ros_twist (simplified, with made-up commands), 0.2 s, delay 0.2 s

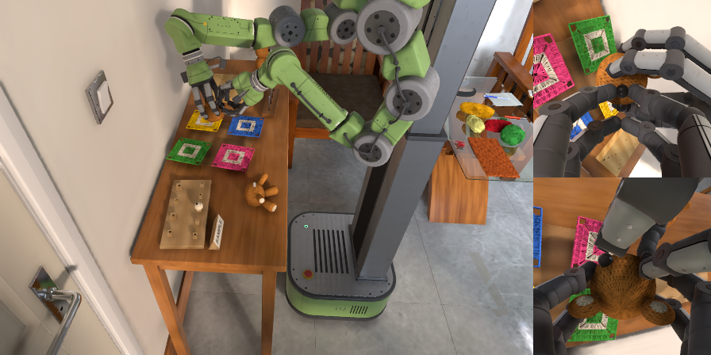R 499 21 983, -33 32 -89, 1 94 34, 47, tips 19 -30 146, 18 33 146, -18 32 145, -18 -30 145. L 459 21 1011, 66 -31 -68, 60 -32 73, 9, tips 19 12 146, 18 -12 146, -18 -7 144, -18 6 144. Base. Camera 301 984 1643, 2 -72 -70, -100 -5 2

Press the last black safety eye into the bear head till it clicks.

right_twist: {linear: {x: 0.000, y: 0.000, z: 0.000}, angular: {x: 0.00, y: 0.00, z: 0.00}}
right_gripper: {position: 0.033}
right_thumb: {thumb_x: 0.000, thumb_y: 0.000, thumb_z: 0.000}
right_index: {index_x: 0.000, index_y: 0.000, index_z: 0.000}
right_middle: {middle_x: 0.000, middle_y: 0.000, middle_z: 0.000}
right_ring: {ring_x: 0.000, ring_y: 0.000, ring_z: 0.000}
left_twist: {linear: {x: 0.000, y: 0.000, z: 0.000}, angular: {x: 0.00, y: 0.00, z: 0.00}}
left_gripper: {position: 0.006}
left_thumb: {thumb_x: 0.000, thumb_y: 0.023, thumb_z: 0.012}
left_index: {index_x: 0.000, index_y: -0.030, index_z: 0.012}
left_middle: {middle_x: 0.000, middle_y: -0.008, middle_z: 0.005}
left_ring: {ring_x: 0.000, ring_y: 0.011, ring_z: 0.007}
cmd_vel: {linear: {x: 0.000, y: 0.000}, angular: {z: 0.00}}
